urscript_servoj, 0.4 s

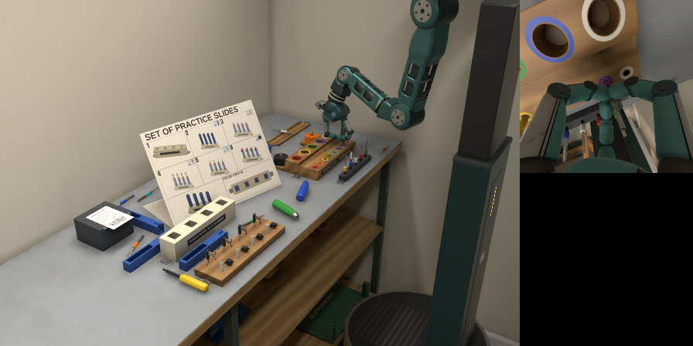R joints 16 3 109 20 -95 128, 392 -85 64, -17 -19 -97, -74 -63 25, 3, tips 0 -3 139, 11 6 137, -12 7 136. Torso joints 804. Base. Camera -468 1647 922, 51 -72 -46, -82 -57 -2
servoj([0.2772, 0.0568, 1.8975, 0.3478, -1.6650, 2.2260])
rq_move(250)
set_thumb([0.000, -0.003, 0.139])
set_index([0.011, 0.006, 0.137])
set_middle([-0.012, 0.007, 0.136])
set_torso([0.804])
set_base([0.000, 0.000, 0.0000])

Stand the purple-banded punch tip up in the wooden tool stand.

servoj([0.2776, 0.0518, 1.8785, 0.3476, -1.6418, 2.2174])
rq_move(255)
set_thumb([0.000, 0.003, 0.135])
set_index([-0.003, 0.002, 0.127])
set_middle([0.001, 0.003, 0.127])
